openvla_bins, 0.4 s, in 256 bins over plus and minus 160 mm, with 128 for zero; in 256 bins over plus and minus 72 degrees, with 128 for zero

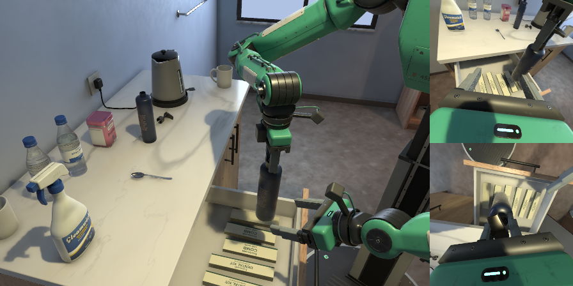R 144 51 805, 1 81 59, 8 59 -80, 29. L 164 162 700, -64 4 77, 67 -46 58, 90. Camera 850, 0 -81 -58

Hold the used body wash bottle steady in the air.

128 127 129 128 128 128 56 145 129 184 155 123 158 209
